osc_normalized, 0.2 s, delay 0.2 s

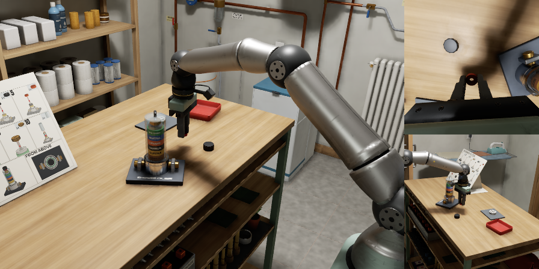R 695 -131 71, 0 0 -100, -24 97 0, 24. Camera 14 778 651, 49 -74 -46, -82 -57 3

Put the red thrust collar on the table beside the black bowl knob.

[-0.003, -0.005, -0.095, -0.001, 0.001, -0.011, 1.00]
